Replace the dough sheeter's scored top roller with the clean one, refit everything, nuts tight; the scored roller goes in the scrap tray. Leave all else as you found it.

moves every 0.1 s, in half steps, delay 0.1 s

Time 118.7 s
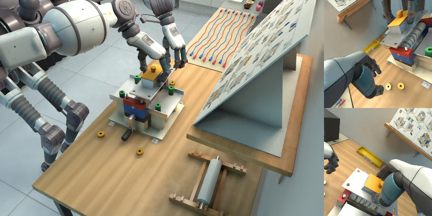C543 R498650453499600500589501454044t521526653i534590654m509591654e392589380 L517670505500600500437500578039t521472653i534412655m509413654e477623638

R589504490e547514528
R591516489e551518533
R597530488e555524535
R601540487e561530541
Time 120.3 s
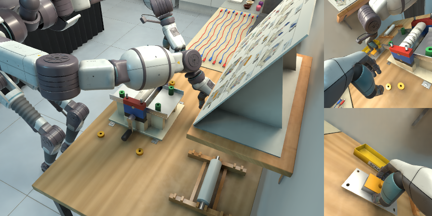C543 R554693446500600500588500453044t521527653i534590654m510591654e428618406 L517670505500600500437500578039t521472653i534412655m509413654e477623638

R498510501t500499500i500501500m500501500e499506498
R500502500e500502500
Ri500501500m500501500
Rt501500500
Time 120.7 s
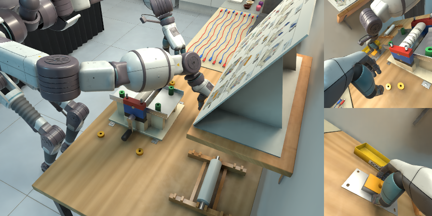C543 R554695446500600500589500453048t521524653i534592655m510593655e428619406 L517670505500600500437500578039t521472653i534412655m509413654e477623638

Rt500498500i500503500m500503500
Rt500493500i500507500m500507500
Rt500489500i500509500m500510500
Ri500508500m499508500
Ri500504500m499503500 Lt501501500i500499500m500499500
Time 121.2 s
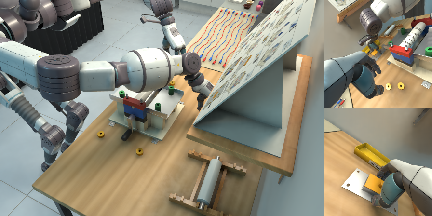C543 R554695446500600500589500454061t521518653i534599655m510600655e428619406 L517670505500600500437500578039t521472653i534412655m509413654e477623638

R500488500 L498496497500498500500t501505500i500496500m500495500
R498470501 L495492491500496500500t500508500i500493500m500492500
R488446495 L489484481500492500500t500510500i500490500m500490500
R471428487e472456472 L483476471499490498500t500511500i500489500m500489500
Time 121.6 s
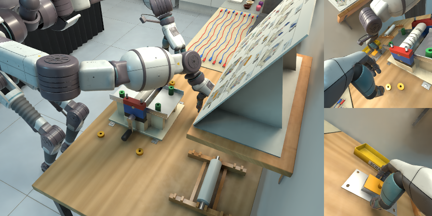C543 R554693446500600500589500453070t521513653i534603655m509603655e428618406 L516669504500600500436500577047t521476653i534408655m509408654e477622637

R452418473e455446454 L475466457501484497500t500511500i500489500m500489500
R430422462e442450441 L468458449502480499500t500511500i500489500m500489500
R420430458e431456434 L466452441502478499500t500511500i500490500m500490500
R419432457e426456437 L466450437500476500500t500511500i500490500m500490500
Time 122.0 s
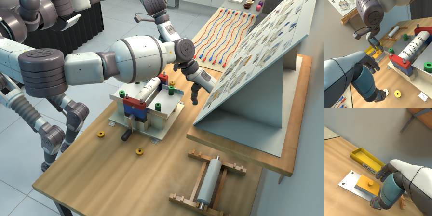C543 R545678442501600500589499454070t521513653i534603655m509603655e420609397 L512663497500600500428500569075t521490653i534394655m509394654e482619630

R418438458e425464439 L466454437500476500500t500510500i500491500m500491500
R411454455501498502500e420474438 L463462440502476499500
R407462452e413476437 L470470444502480499500
R401468449e409482439 L471484450502482499500
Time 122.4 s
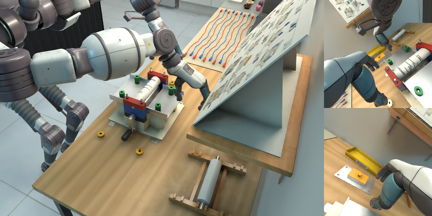C543 R528666433501600500589499454070t521513653i534603655m509603655e405602385 L505654484500600499417500556099t521502653i534382655m509382654e488612615

R398468448e407486443 L478496462500486500500
R397472446e401492444 L484508477500490500500
R397472446e396492449 L492510486500494500500
R397474446e394496453 L496510493500496500500
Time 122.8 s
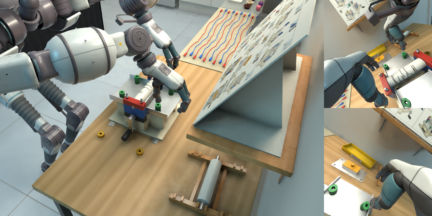C543 R508659423502600500589499454070t521513653i534603655m509603655e385599372 L500652476500600500412500547101t521503653i534382655m509382654e492608604

R397474446e392502457 L497506495
R394476446e390506462 L499504498500498500500
R394478446499500503500e388510466
R396478445e386512471
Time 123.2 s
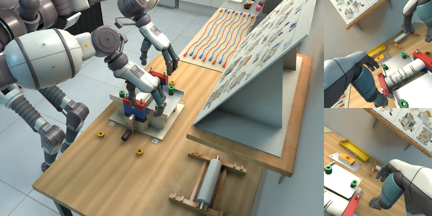C543 R487654412502600500589499454070t521513653i534603655m509603655e363599364 L499654475500600500411500545101t521503653i534382655m509382654e492609602

R403478448e392516477
R411482455e401526481 L500502500
R431484464e424536484
R453490474e453532490
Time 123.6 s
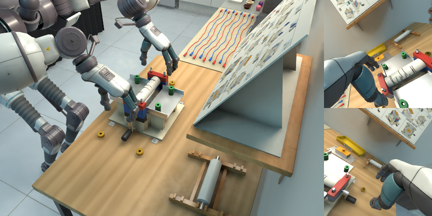C543 R467649402501600500589499454070t521513653i534603655m509603655e341602359 L499654475500600499411500545101t521503653i534382655m509382654e492609602

R475496485e471518494
R489500493e487506498
R495498496e493498500
Re497498499
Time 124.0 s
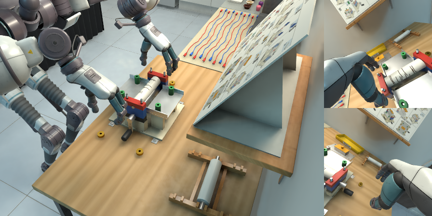C543 R460648398501600500589499454070t521513653i534603655m509603655e333607357 L499654475500600500411500545101t521503653i534382655m509382654e492609602

hold
hold
hold
L502512499
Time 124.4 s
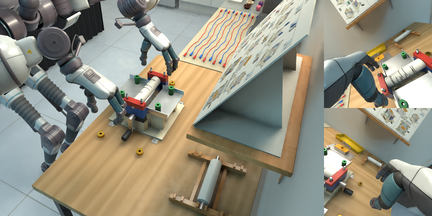C543 R460648398501600500589500454070t521513653i534603655m509603655e333607357 L499654475500600500411500545101t521503653i534382655m509382654e492608602

L503526501
L503540501
L501542502502500499500t500496500i500501500m500502500
L500536500t500493500i500505500m500506500
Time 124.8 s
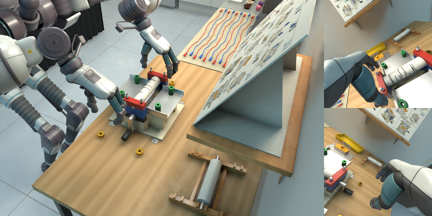C543 R460648398500600500589500454070t521513653i534603655m509603655e333607357 L500658475500600500411500545101t521503653i534382655m509382654e493611602

L499526498t500490500i500508500m500509500
L500514500t500489500i500510500m500510500
L500508500t500494500i500510500m500510500
Lt500494501i499501500m500502500
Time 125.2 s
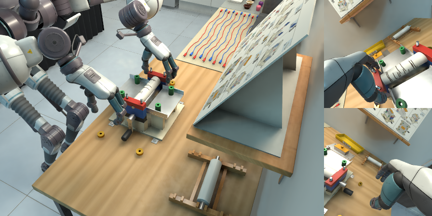C543 R460648398500600500589500454070t521513653i534603655m509603655e333607357 L500664474501600501411500545085t521495653i534388655m509389654e493614601

Lt501481500i499505500m500507499
Lt502467497i499511500m499512498
Lt502464496i499515500m499516498
Lt502464496i499517500m499518498
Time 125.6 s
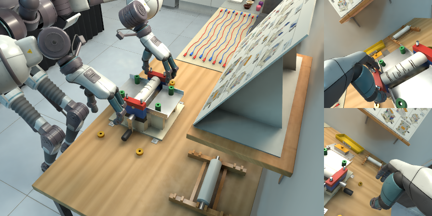C543 R460648398500600500589500454070t521513653i534603655m509603655e333607357 L500664475501600500411500545080t521491653i534391655m509391654e493614601

Lm500519497
hold
Li499517499
hold
L500494500
L500480500
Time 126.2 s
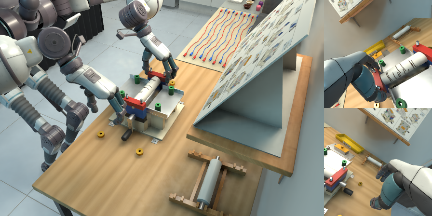C543 R460648398500600500589500454070t521513653i534603655m509603655e333607357 L500664475501600500411500545079t521491653i534392655m509391654e493614601

L500460500e498478501
Re500502500 L500446500e496468500
R498500501 L500444500e496470500
L500458500e497482499
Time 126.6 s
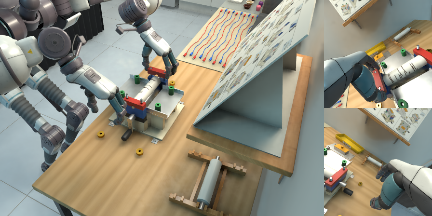C543 R460648398500600500589500454070t521513653i534603655m509603655e333607357 L500659475501600500411500545079t521491653i534393655m509391654e493610601

L500474500e498488501
L500490500e499494498
L502492499
L500498500
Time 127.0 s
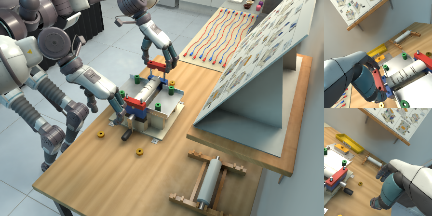C543 R460648398500600500589500454070t521513653i534603655m509603655e333607357 L500651475501600500411500545079t521491653i534391654m509391654e492607601

hold
hold
hold
R509502516t500498500i499503500m500503500 L515500505
R518506536t500494500i499506500m500506500 L528498512
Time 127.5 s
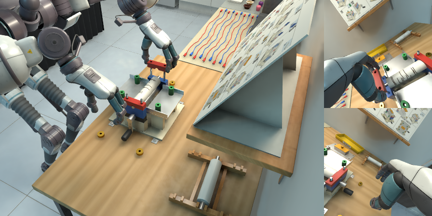C543 R460648398500600500589500454070t521513653i534603655m509603655e333607357 L500651475501600500411500545079t521491653i534391654m509391654e492607601

R534510566t500491500i500509500m500509500e560480507 L537500516
R544512588t500489500i500510500m500510500e581472513 L537506516498500501500
R552514602t500490500i500509500m500510500e599470519 L542524517
R552516602i500506500m500506500e604478523 L549542520
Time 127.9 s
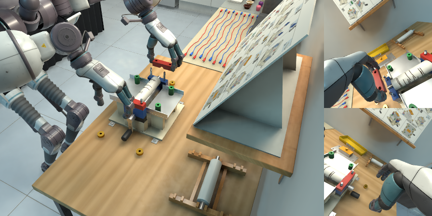C543 R466650410500600500589500454088t521504653i534613655m509612655e344603359 L506651477500600500411500545079t521491653i534391654m509391654e492608604

R547520593e596482525 L562562527
R541520578e581486524 L572570528
R527518554e553494515 L575576530498502501500
R516514532e534500510 L575574530
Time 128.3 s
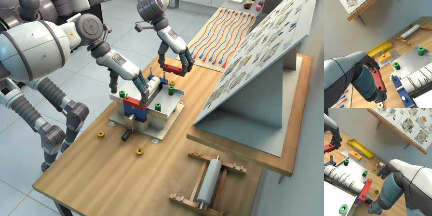C543 R475653428500600500589500454101t521497653i534618655m509618655e364599364 L518662482500600500411500545079t521491653i534391654m509391654e491615610

R505510513e514502504 L574574531
R503508505 L574574531
L573574529
L570572529e498530508
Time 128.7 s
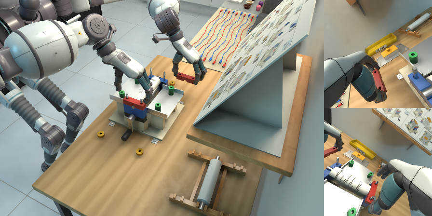C543 R477656433500600500589500454101t521497653i534618655m509618655e368599365 L533677488499600500411499546079t521491653i534391654m509391654e490623615

L552566521e499524503
L530556512e500520500
L512542505
L501530502t500473497i499512500m500513498
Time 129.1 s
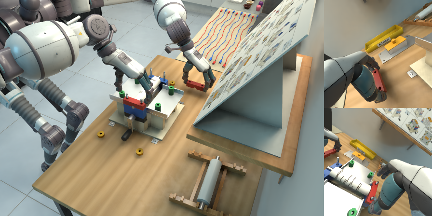C543 R478656433500600500589500454101t521497653i534618655m509618655e369600365 L544691492499600500411499546079t521491653i534391654m509391654e489628616

L500518500500500500500t500491500i500504500m500505500
L499510498t500501500i500499500m500500501
L500504500m500499500
Li500499500
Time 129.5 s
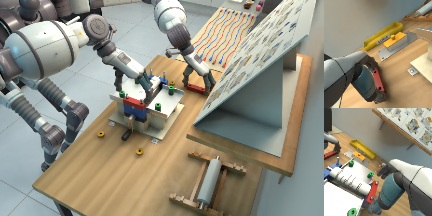C543 R478656433500600500589500454101t521497653i534618655m509618655e369600365 L545695493499600500411499546081t521493653i535391654m509391654e489630616

Lt501500500i500499500m500499499
Lt500502500i500497500m500497500
Lt500507500i499493500m500493500
Lt500509500i499493500m500492500
Lt500506500
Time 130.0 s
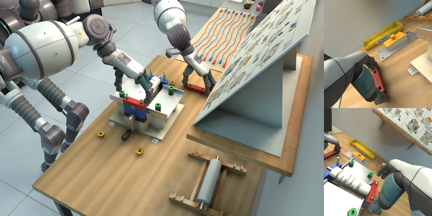C543 R478656433500600500589500454101t521497653i534618655m509618655e369600365 L545696493499600500411499546090t521497653i534386654m509386654e489630616

Lt500502500i500499500
R500512500 L499486498m500501500
R500524500 L499466498
R500538500 L500436500
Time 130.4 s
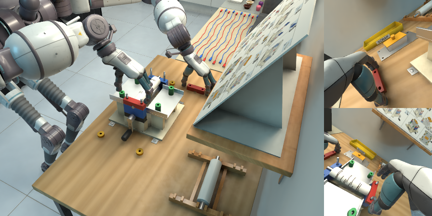C543 R478656433500600500589500454101t521497653i534618655m509618655e369600365 L544695493499600500411499546100t521502653i534382654m509381654e489630616

R502542499t500502500i500499500m500499500 L500418500e498462504
R502536499t500506500i500496500m500495500 L502410499
R500526500t500509500i500492500m500492500 L500416500
R500516500t500510500i500490500m500490500 L500438500
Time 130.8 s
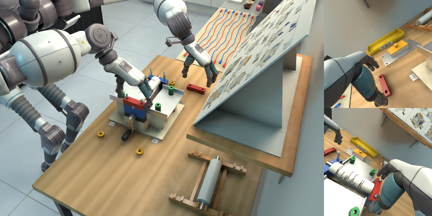C543 R478664433500600500589500454096t521500653i534617655m509616655e370604364 L545680493500600500411500546100t521502653i534382654m509382654e489624616

R500508500t500510500i500490500m500490500 L500458500
R502504499t500501500i500501500m500500499 L500480500
Rt500511500i500497500m500496499 L500490500
R500502500t501525499i499490500m500490499
